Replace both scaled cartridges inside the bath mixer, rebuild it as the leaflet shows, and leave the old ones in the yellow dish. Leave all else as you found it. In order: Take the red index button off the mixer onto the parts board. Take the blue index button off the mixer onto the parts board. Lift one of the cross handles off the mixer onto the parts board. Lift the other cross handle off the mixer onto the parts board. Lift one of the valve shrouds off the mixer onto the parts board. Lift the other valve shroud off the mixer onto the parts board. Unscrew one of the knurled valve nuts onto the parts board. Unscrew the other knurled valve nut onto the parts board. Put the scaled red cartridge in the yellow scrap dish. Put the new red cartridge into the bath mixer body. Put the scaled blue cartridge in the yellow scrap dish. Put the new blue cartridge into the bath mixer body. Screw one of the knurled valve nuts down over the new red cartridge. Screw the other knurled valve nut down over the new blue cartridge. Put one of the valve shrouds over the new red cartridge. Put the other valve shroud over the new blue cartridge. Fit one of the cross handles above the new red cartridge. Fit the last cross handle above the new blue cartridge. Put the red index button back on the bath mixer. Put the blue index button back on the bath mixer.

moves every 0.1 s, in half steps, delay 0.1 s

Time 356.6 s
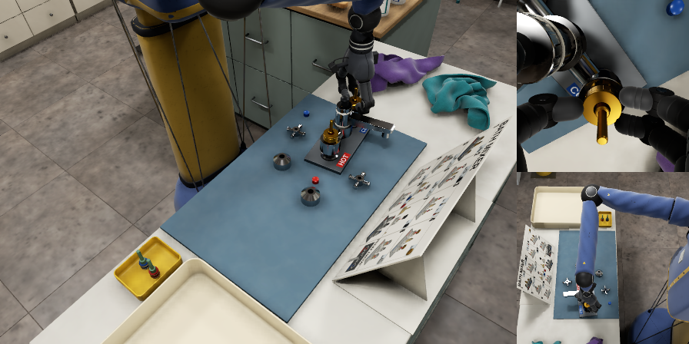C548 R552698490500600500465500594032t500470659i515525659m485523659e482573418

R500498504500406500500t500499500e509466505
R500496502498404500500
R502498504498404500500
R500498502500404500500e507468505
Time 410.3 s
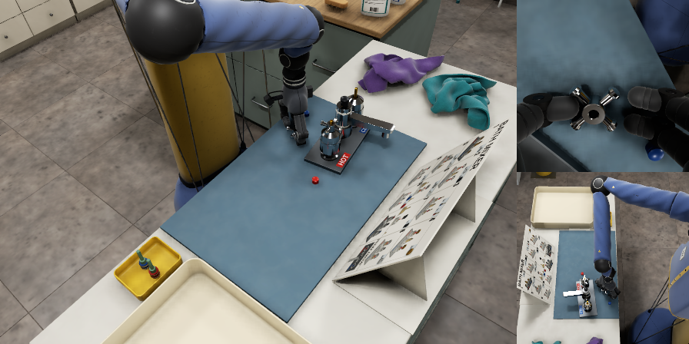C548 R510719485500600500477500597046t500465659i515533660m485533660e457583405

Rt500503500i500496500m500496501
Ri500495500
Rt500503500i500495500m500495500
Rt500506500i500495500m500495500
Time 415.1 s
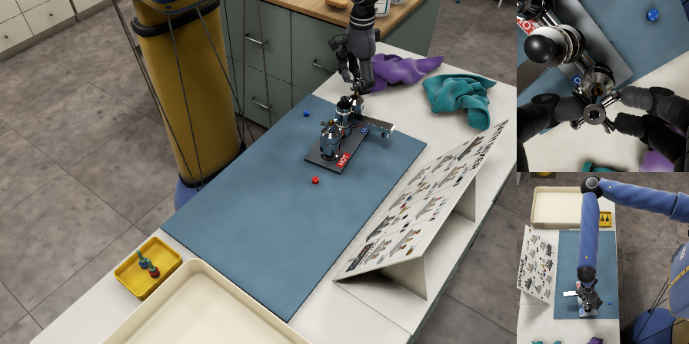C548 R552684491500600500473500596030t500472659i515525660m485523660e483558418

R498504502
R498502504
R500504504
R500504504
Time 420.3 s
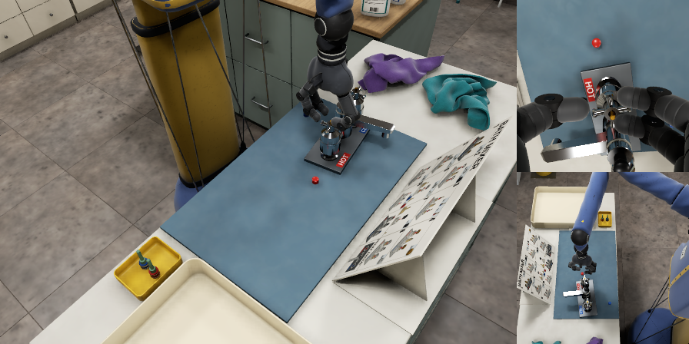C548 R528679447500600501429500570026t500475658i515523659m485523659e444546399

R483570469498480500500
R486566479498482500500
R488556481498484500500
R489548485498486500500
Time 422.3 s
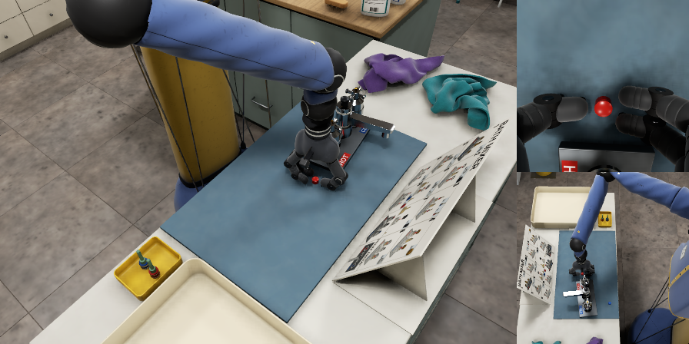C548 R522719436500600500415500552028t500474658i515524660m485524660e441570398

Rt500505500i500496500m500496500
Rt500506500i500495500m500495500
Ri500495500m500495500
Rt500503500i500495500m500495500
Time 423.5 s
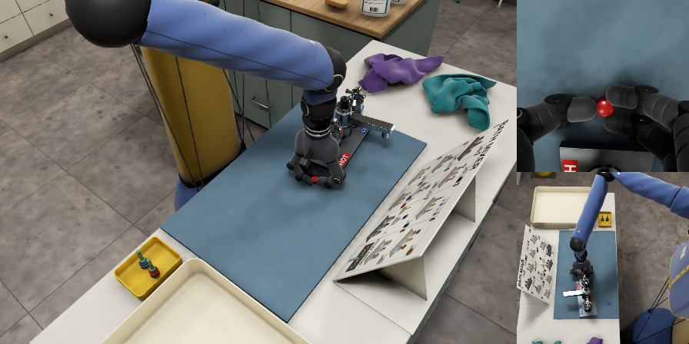C548 R522718436500600500415500552007t500482659i515512661m485511661e441570398

Ri500499499m500500499
Rt500503499i500498500
Rm500498500
hold
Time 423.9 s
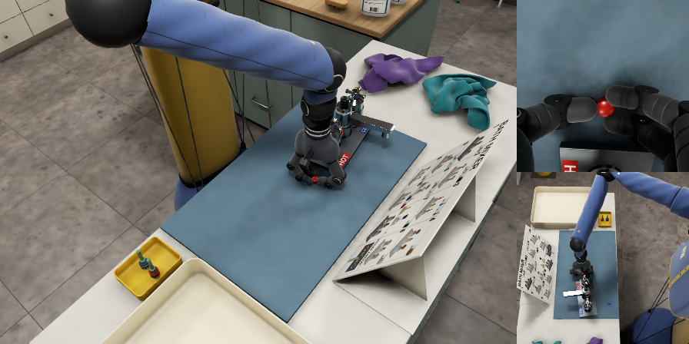C548 R522718436500600500415500552006t500483658i515512660m485512660e441570398

Ri500498499m500498499
hold
hold
R503470506t500503499
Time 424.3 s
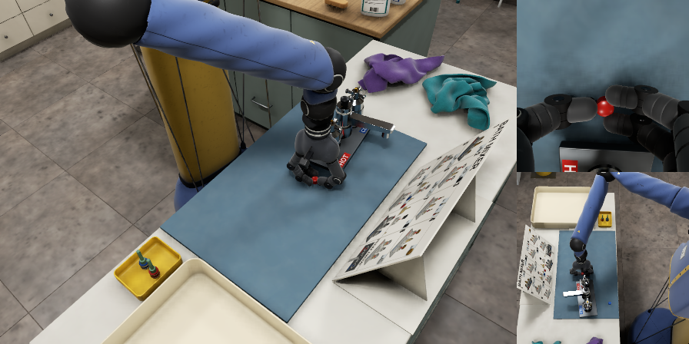C548 R522718436500600500415500552006t500483658i515512660m485512660e441570398

R503438510
R507414515m500498499
R508404523
R515396527e506430503
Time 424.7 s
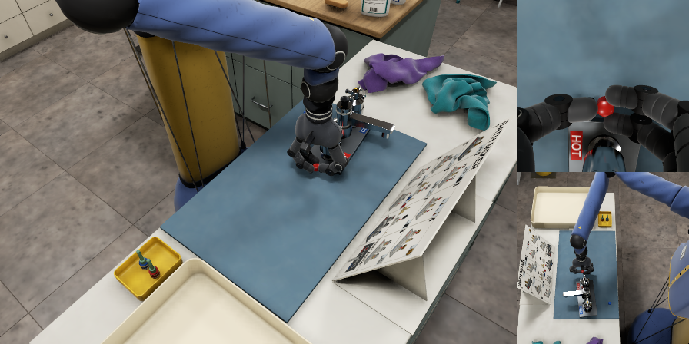C548 R523705438501600500415501552006t500483658i515512660m485512660e440563397

R517398529e511428507
R522406540500502502500e519440508
R527416554e527454511
R532428559e538460515
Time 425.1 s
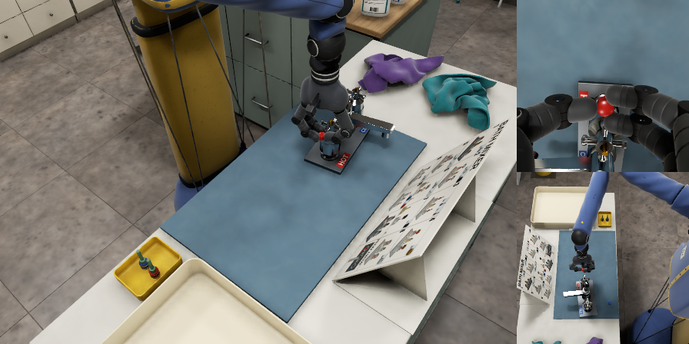C548 R527684446501600500415501553006t500483658i515512660m485512660e441549398

R528448560e538476515
R525458548e531480513
R517474535e521490508
R508484519e508496503
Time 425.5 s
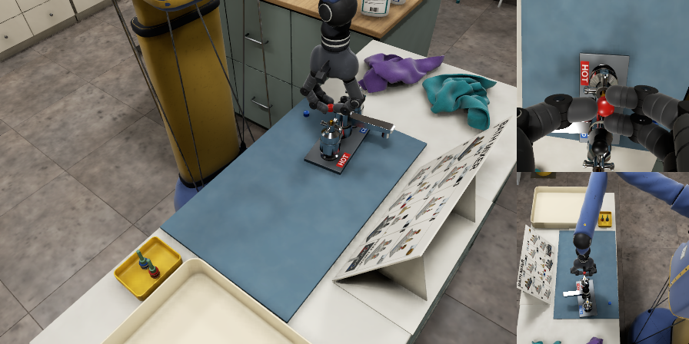C548 R532673456500600499415501553006t500483658i515512660m485512660e450542402

hold
hold
R500498502
R502502504
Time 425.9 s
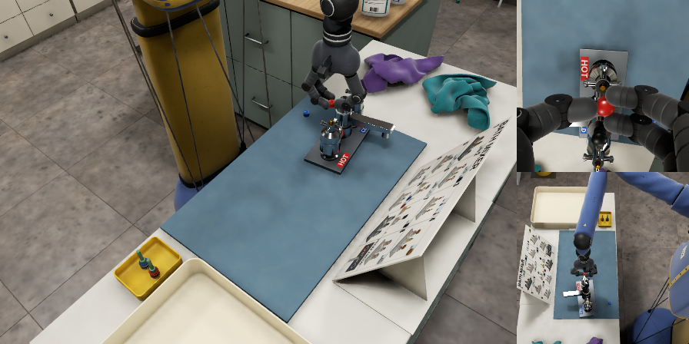C548 R532672458500600500415500553006t500483658i515512660m485512660e451541403

R504524504
R504544504
R502546502
R500532502
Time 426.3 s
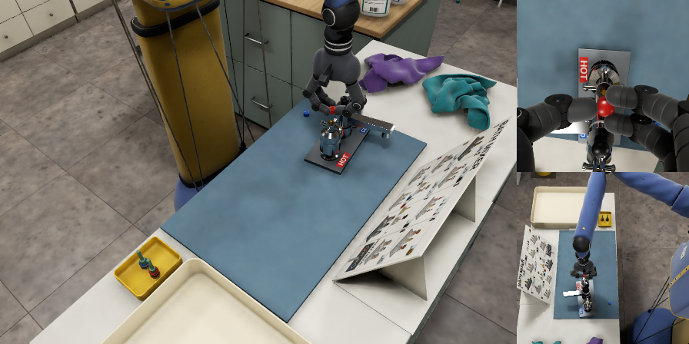C548 R533680458500600500415500553006t500483658i515512660m485512660e453546403

R500514502500502498500
R500502504
R498498504500500500500
hold
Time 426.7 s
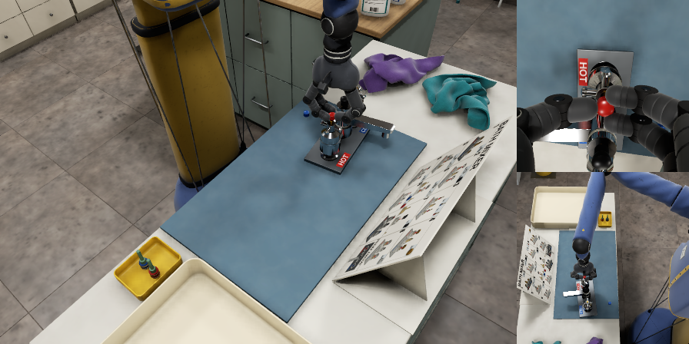C548 R533682458500600500415500553006t500483658i515512660m485512660e453548402

hold
R500502502e500500500
R500506502
R500506504
R500506504
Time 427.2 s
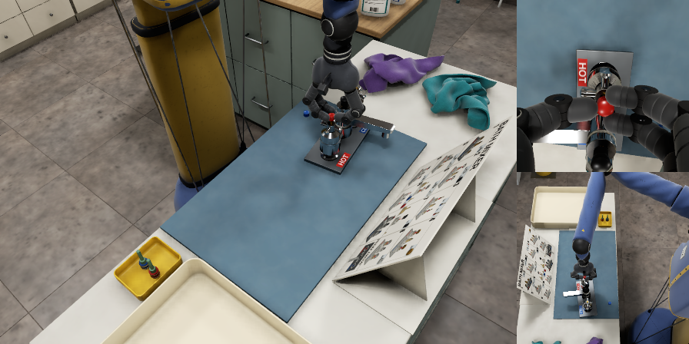C548 R533683458500600500415500553006t500483658i515512660m485512660e454548403

R500504504
R500504504
R500504502
R500504502
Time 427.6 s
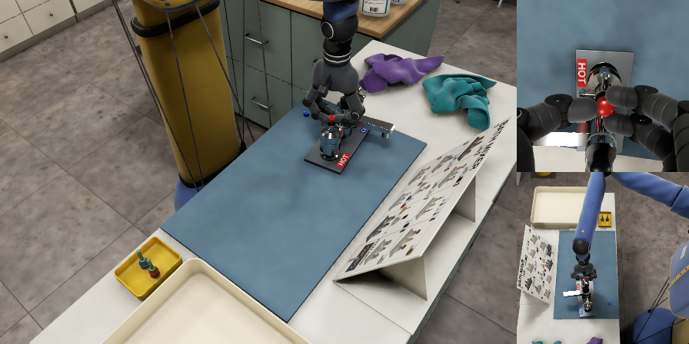C548 R533685458500600500415500553006t500483658i515512660m485512660e454549403

R500504504
R500504504i500497498
R500504504
R498504504
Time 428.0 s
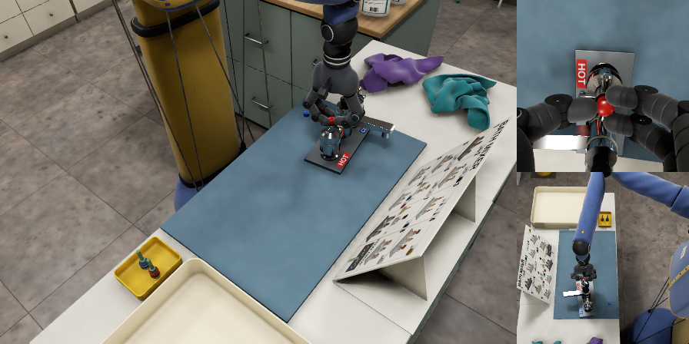C548 R533686458500600500415500553006t500483658i515512660m485512660e454550403

R498504502
R500504502
R498504504
R498504504
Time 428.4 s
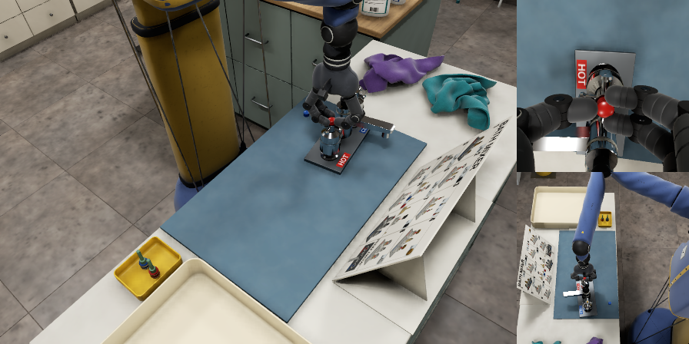C548 R533687457500600500415500553005t500484658i515511659m485512660e454551403

R500498502
hold
hold
hold
hold
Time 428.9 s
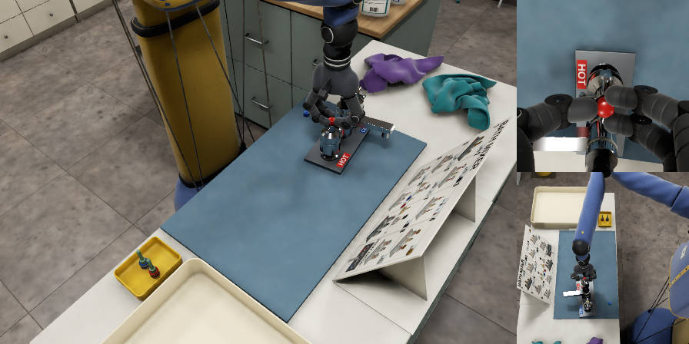C548 R533687457500600500415500553006t500483658i515511660m485512660e454551403

hold
R498498504t500501500i500499500
Rt500501500i500499500m500499500
Rt500499500i500501500m500501500
Rt500497500i500503500m500503500
Rt500496500i500504500m500505500
Rt500492501i500510500m500510500
Rt500494500i500509500m500509500
Rt500497500
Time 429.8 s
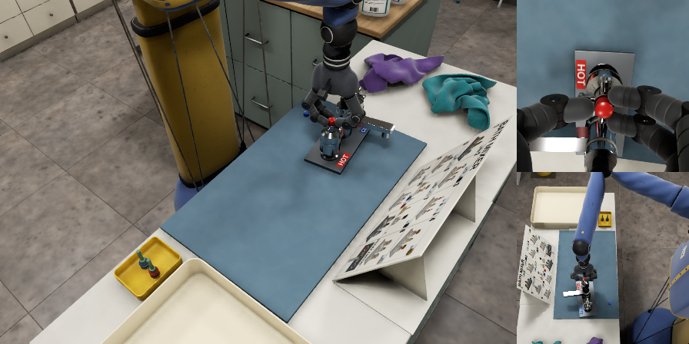C548 R533687458500600500415500553015t500479659i515516660m485517660e454551403

hold
Rt500501500
R500490504t500499500i500503500m500502500
R500472504
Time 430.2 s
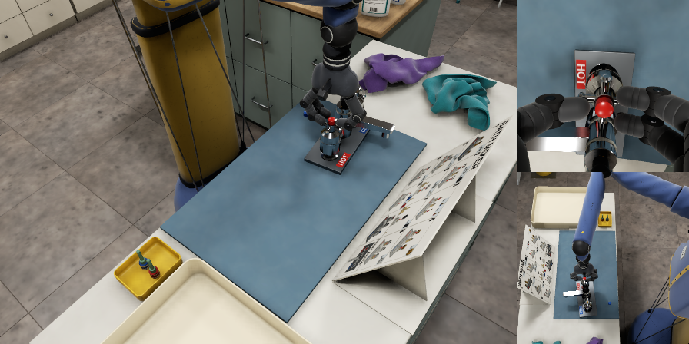C548 R533687458500600500415500553024t500476658i515522660m485523660e454551403

R497462514
R493464531
R489472549
R486482566
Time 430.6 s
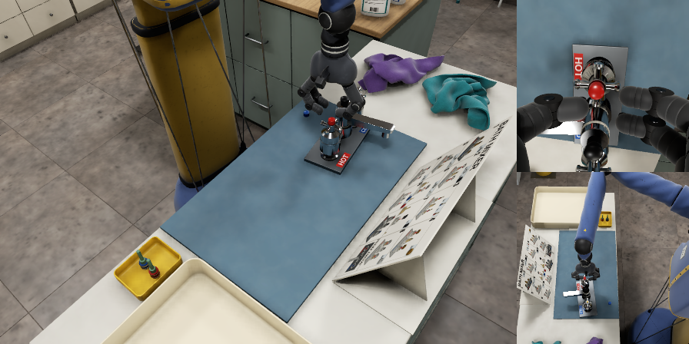C548 R532680462500600500415500553028t500474658i515525660m485524660e453547403

R481488580e529498511
R478492590e538500517
R476502591e542512518
R478528584e544534518
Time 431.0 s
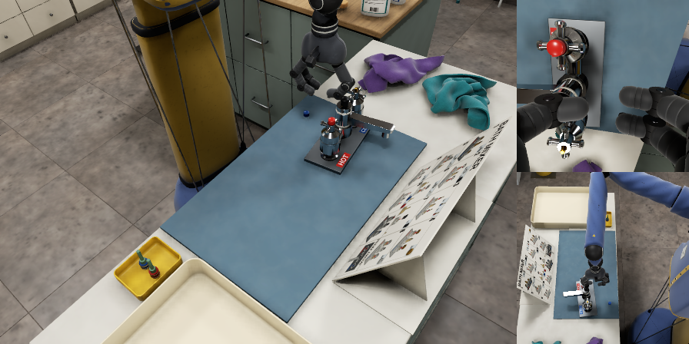C548 R527678479500600500415500553028t500474658i515525660m485524660e460546406

R481546574e544546518
R484560562
R489558549500498500500
R488556543
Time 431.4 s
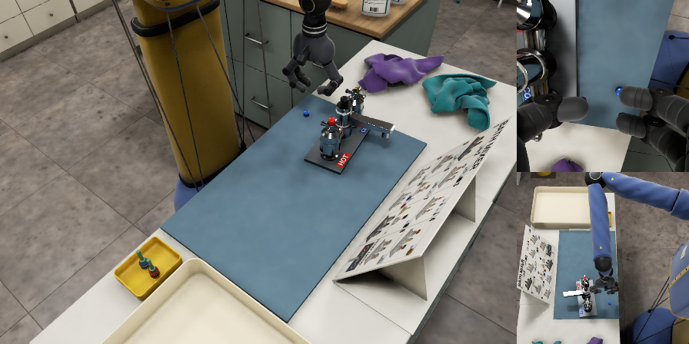C548 R522691494500600500415500553028t500474658i515525660m485524660e473558411

R490546539
R491538535
R493532529
R494526523
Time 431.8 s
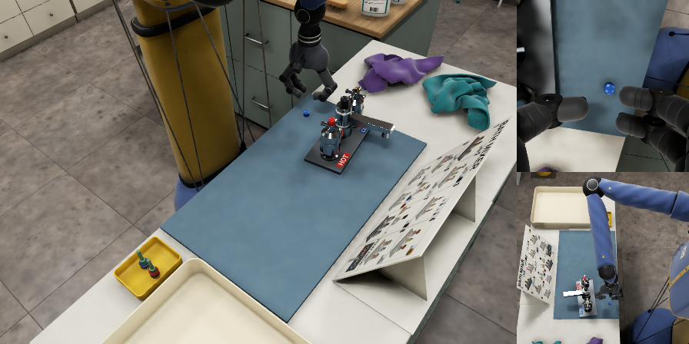C548 R521699501500600500415500553028t500474658i515525660m485524660e477565414

R496516516
R499506510
hold
hold
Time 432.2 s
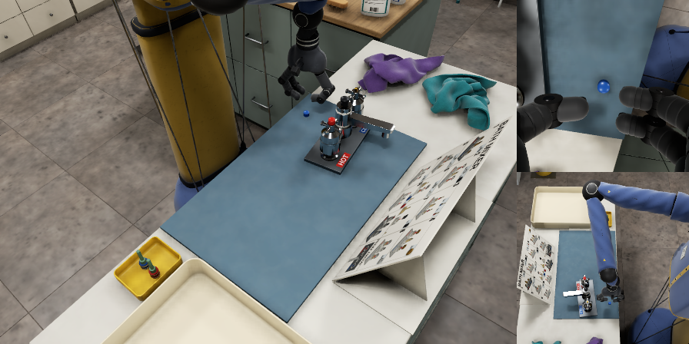C548 R520702503500600500415500553028t500474658i515525660m485524660e479569415

R500524504e498514500
R500548504e500534504
R500560502e498548502
R500558502e494548501
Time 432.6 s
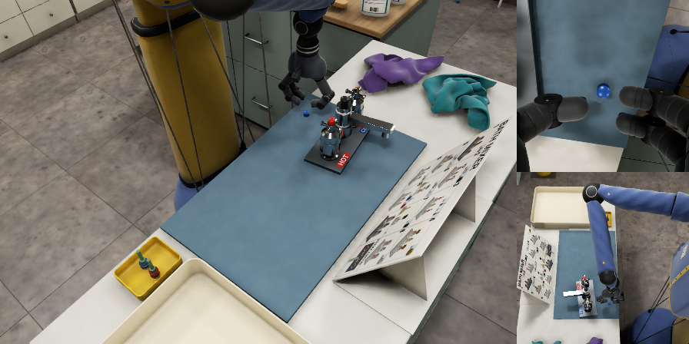C548 R520710504500600500415500553028t500474658i515525660m485524660e480573416

R500542502
R500526502
R498514504
hold
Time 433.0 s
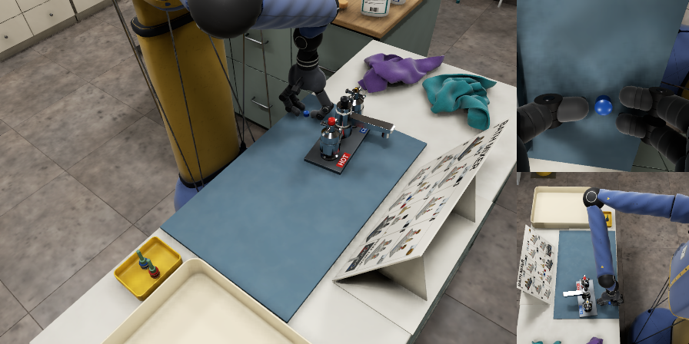C548 R520718504500600500415500553028t500474658i515525660m485524660e479581417

R500498502
Rt500505500i500496500m500496500
Rt500506500m500495500
Ri500496500
Rt500503500i500496500m500495500
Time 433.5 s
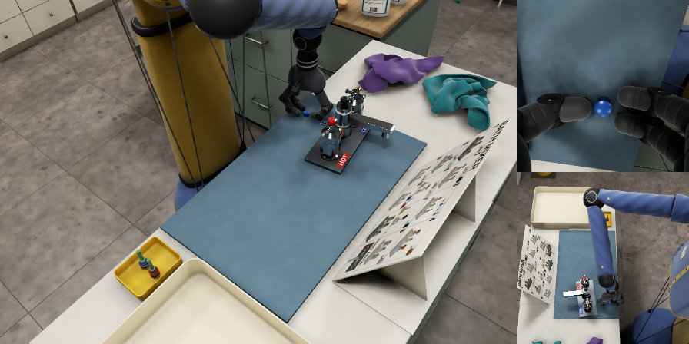C548 R520719503500600500415500553020t500479658i515522660m485521660e479581417

Rt500502500i500496500m500495500
Rt500502500i500496500m500495500
Rt500503500i500496500m500495500
Rt500503500i500496500m500495500
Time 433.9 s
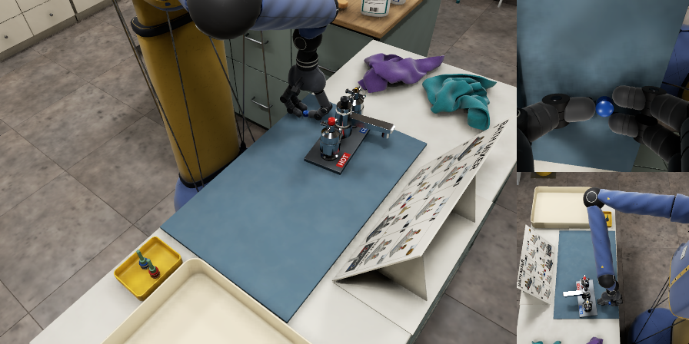C548 R520718503500600500415500553013t500481659i515518660m485516660e479581417

Rt500504500i500496500m500495500
Rt500499500i500496501m500499500
Ri500495501m500501500
Rt500501499i500500499m500498499
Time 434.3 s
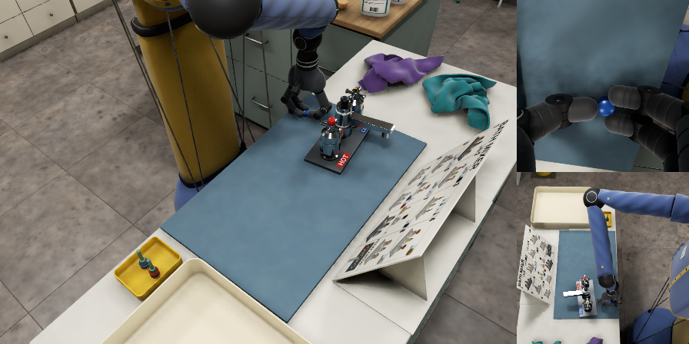C548 R520718503500600500415500553008t500483659i515514660m485513660e479581417

Rt500504498
Rt500503499i500501499
Rt500503499i500499499m500498499
Ri500498499
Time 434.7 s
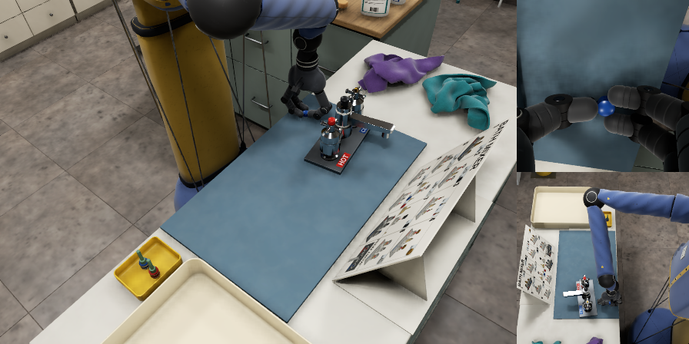C548 R520718503500600500415500553007t500484658i515514660m485512660e479581417

Rm500497499
R500494504
R504472502
R512446499
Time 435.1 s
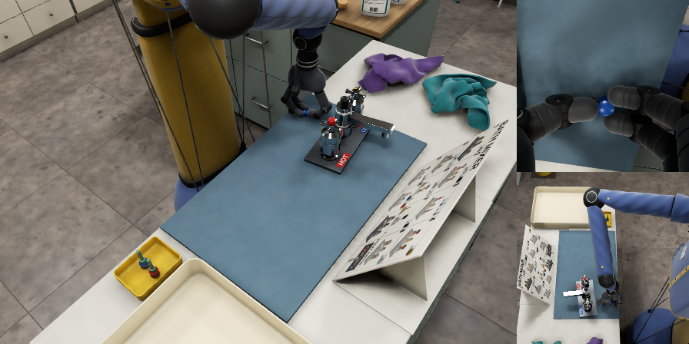C548 R520718504500600500415500553006t500484658i515514659m485512660e479581417

R520426494i500498500
R527416489
R535408487t500503499e500424496
R539410486i500498499m500497498
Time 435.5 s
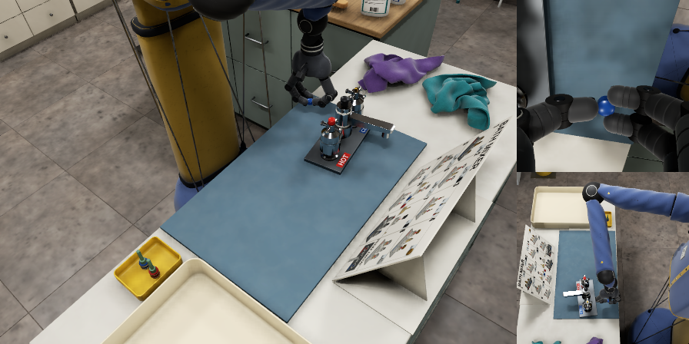C548 R524704502501600500415501553006t500484659i515513660m485512660e479570416

R547414484
R556422479
R566434474e502448504
R572444471500502500500e507456507
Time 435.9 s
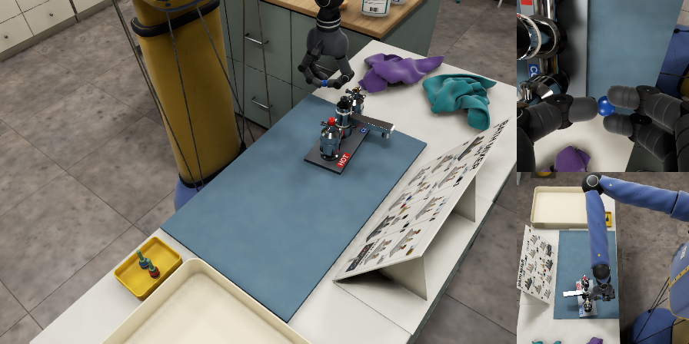C548 R534685497500600500415500553006t500484659i515513660m485511660e479555416

R570452473e507466509
R558462476e507474507
R542470482
R531474489
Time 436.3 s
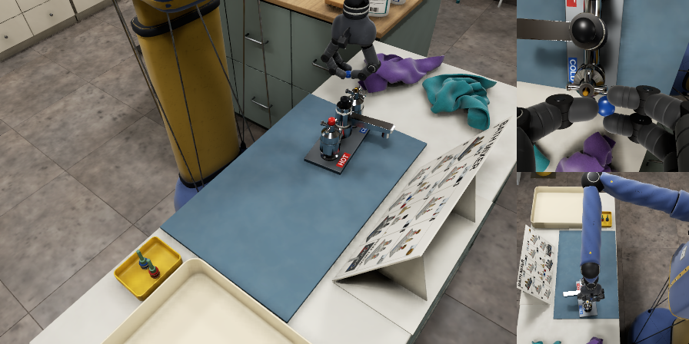C548 R548675491500600500415500553006t500484659i515513660m485511660e481547418

R514490499
R506494501
hold
hold
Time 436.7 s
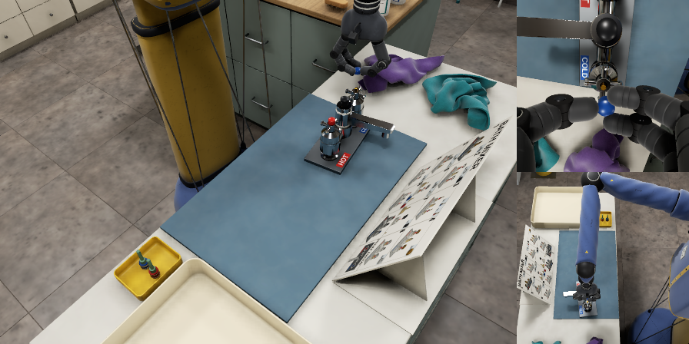C548 R553672490500600500415500553006t500484659i515513660m485511660e482545419

R500524502
R502548502
R502548504
R500532504
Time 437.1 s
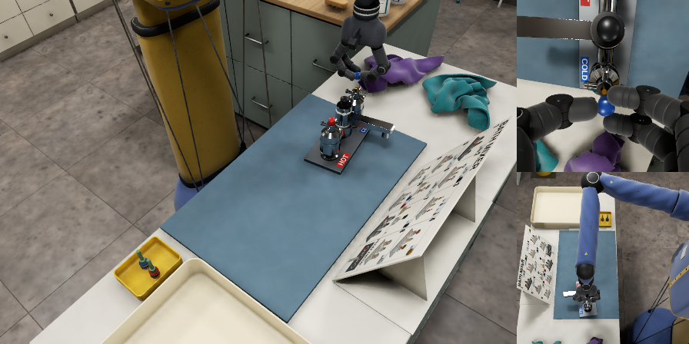C548 R553678490500600500415500553006t500484659i515513660m485511660e483549419

R498514502
hold
hold
R500498504
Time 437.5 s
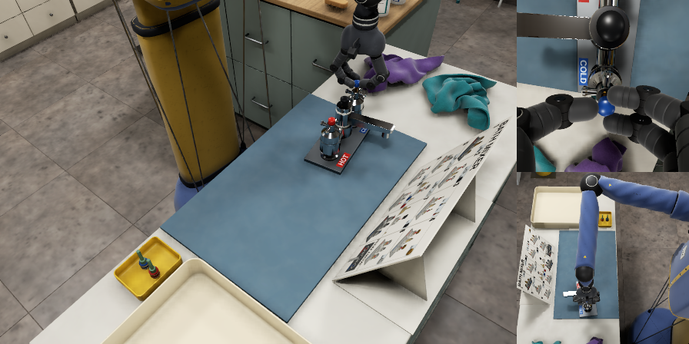C548 R553682489500600500415500553006t500484659i515513660m485511660e484552419

hold
R502504502
R502508502
R500508502
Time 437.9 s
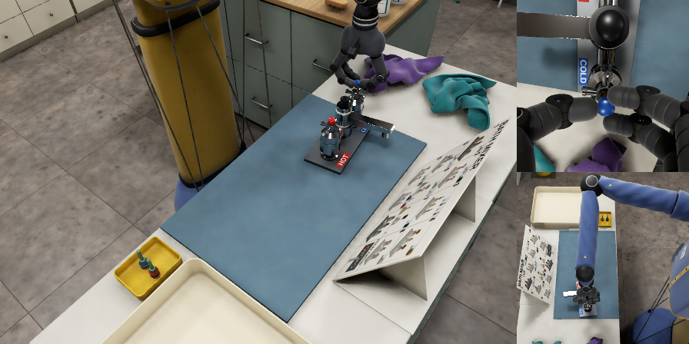C548 R553683490500600500415500553006t500484659i515513660m485511660e484552419

R500504502
R500502504
R500504504
R500504502t500504498i500498500m500497499
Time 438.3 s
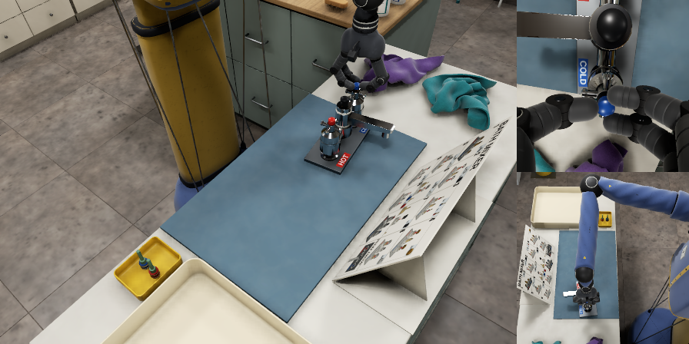C548 R553684490500600500415500553006t500484659i515513660m485511660e484553419

R500504502
R500504504
R498504504
R498504504
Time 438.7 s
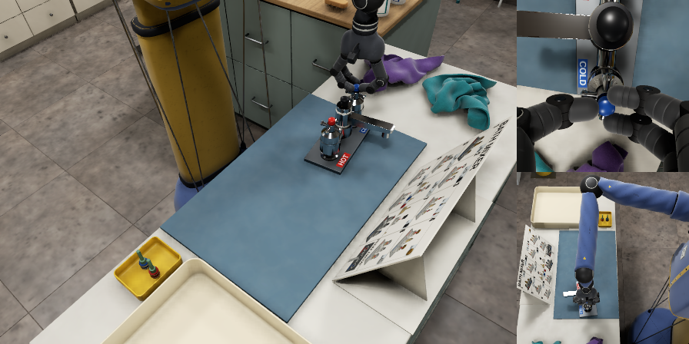C548 R553686489500600500415500553005t500485659i515513660m485512660e484555419

R500504504500500502500
R500506504
R500506504
R500498502
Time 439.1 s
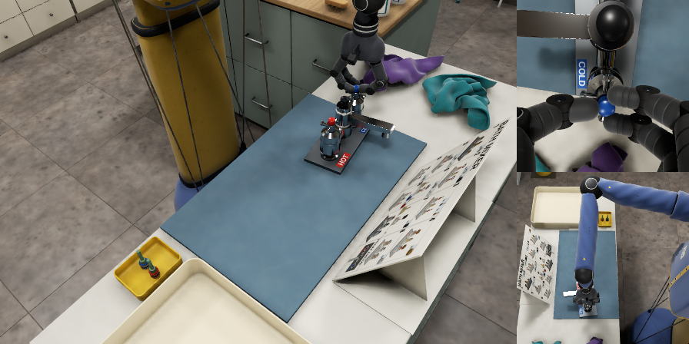C548 R553687489499600500415499553005t500485658i515513660m485511660e485555419

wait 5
Rt500502499i500498499
R498498504t500501499i500499499m500499499
Rt500499500i500501500m500501500
Rt500499500i500502500m500502500
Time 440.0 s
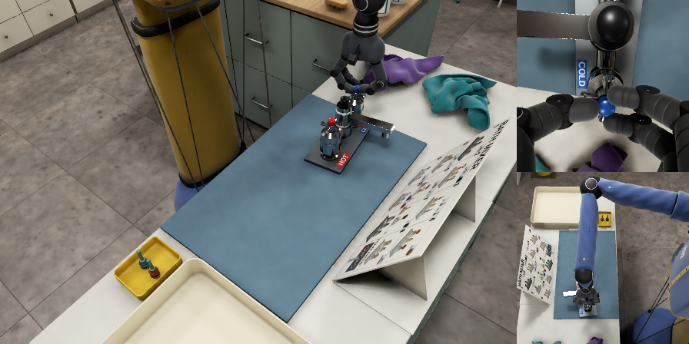C548 R553687489499600500415499553006t500484658i515513660m485511660e484555419

Rt500497500i500504500m500503500
Rt500496500i500505500m500504500
Rt500492500i500508500m500511500
Rt500494500m500509500
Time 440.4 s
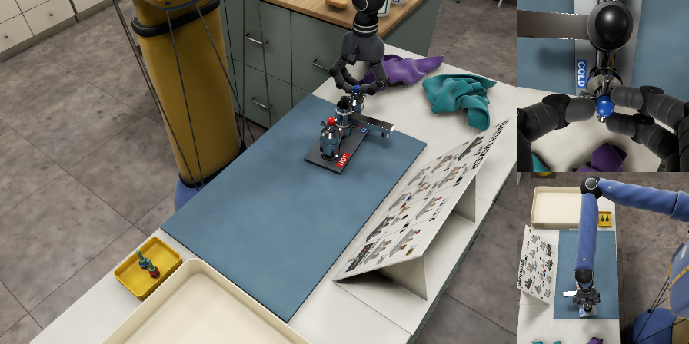C548 R553687490499600500415499553013t500480658i515518660m485515660e484555419

Rt500497500m500506500
hold
hold
R499482506t500491501i500508500m500509500
R493460509t500486504i500517507m500517507
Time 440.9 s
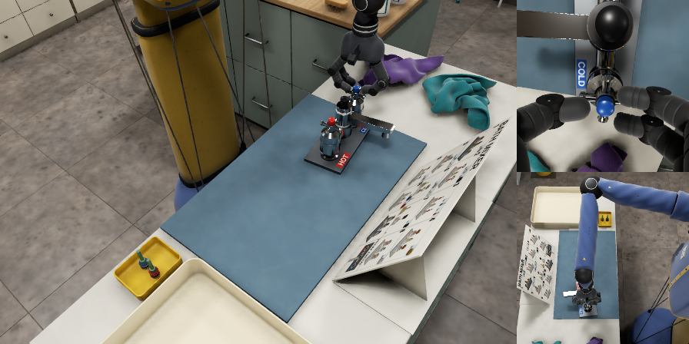C548 R553687489499600500415499553024t500476658i515523660m485522660e484555419

R489438513t500484509i500515507m500514507
R486426517t500489508i500511507m500510507
R482420520500500500500m500505504
R482418520t500496503e488428503
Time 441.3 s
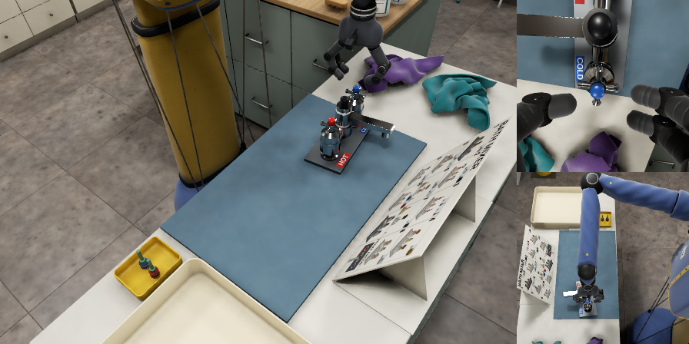C548 R551675492500600500415500553056t500460666i515539667m485538667e482548418

R482426520m500501501e493404515
R486434517t500501499e493420513
R489448513t500502498e490456505
R493462509
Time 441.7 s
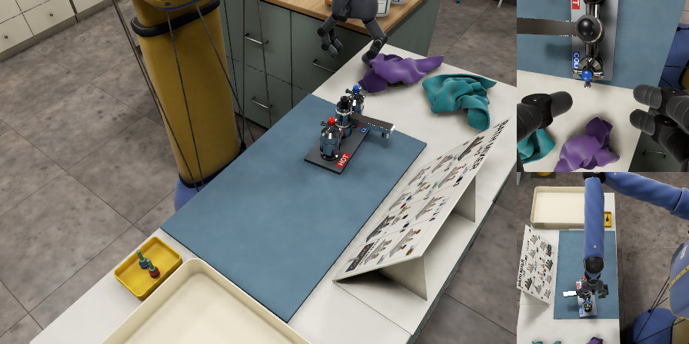C548 R546657495500600500415500553061t500457669i515541669m485541669e480528420

R495480507500500500500
hold
hold
hold
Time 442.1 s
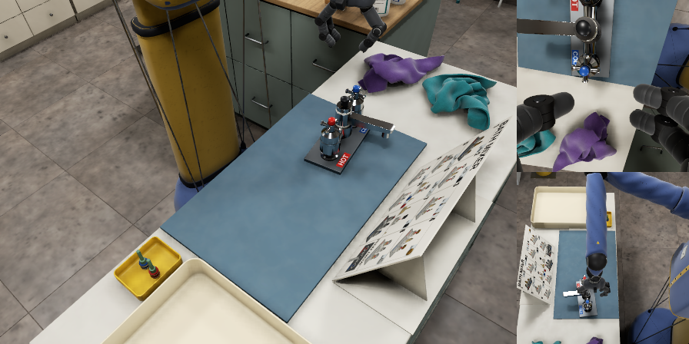C548 R545654496501600500415501553060t500458667i515541669m485541669e479527420

hold
R500498504
hold
hold
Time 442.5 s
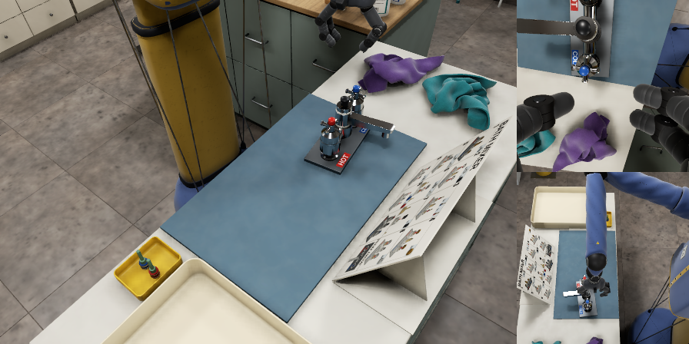C548 R545654496500600500415500553060t500458667i515541669m485541669e479527421

hold
hold
hold
hold
